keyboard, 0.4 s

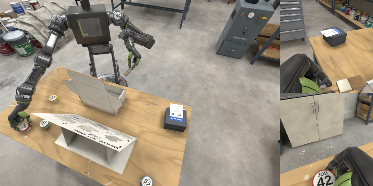R -670 742 331, 32 78 -55, -87 0 -50, 28, tips 15 16 124, 14 74 125, 6 44 64, -10 41 57, -21 41 52. L -49 603 703, -26 79 -56, -90 1 44, 2, tips 16 -34 125, 17 -55 125, 6 -45 63, -11 -43 56, -22 -42 51. Base. Camera 767, 1 78 62, 100 -1 0

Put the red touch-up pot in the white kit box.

R> d26 r49 w31 q5 x14 middle 0 1 -2 ring -1 2 -1 little 0 1 -1 L> x2 thumb 1 -1 0 index -1 -1 1
